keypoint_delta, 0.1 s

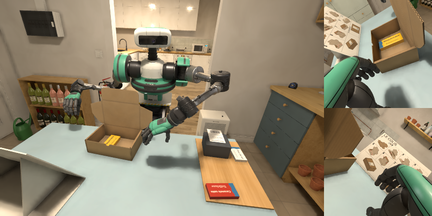R -486 420 777, 12 87 -48, 21 -50 -84, 47, tips 15 16 124, 21 78 125, 4 78 126, -13 78 122, -28 81 109. L -7 413 545, -4 99 16, 100 5 -1, 76, tips 15 -1 124, 21 -92 126, 4 -92 126, -13 -93 122, -27 -90 109. Base. Camera 1341, 2 43 90, 100 -4 0

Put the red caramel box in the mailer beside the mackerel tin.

R500500500501497496499502504t500501500r500500500l500500500 L548500474494498524492500470t500500500i500500500m500500500r500500500l499496498 B500500500
